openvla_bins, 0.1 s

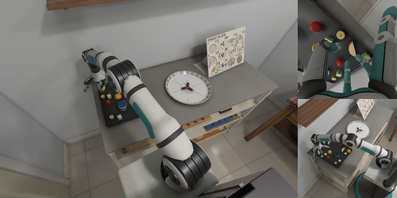R -331 -90 989, 0 61 79, -13 -78 61, 48, tips 0 -32 147, 109 -35 133, 19 26 147, -19 26 147, -113 -37 129. Base. Camera 1639, 0 -61 -79

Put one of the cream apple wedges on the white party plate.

127 126 129 128 111 105 78 128 128 128 128 128 128 128 128 128 128 128 128 128 128 128 128 128 128
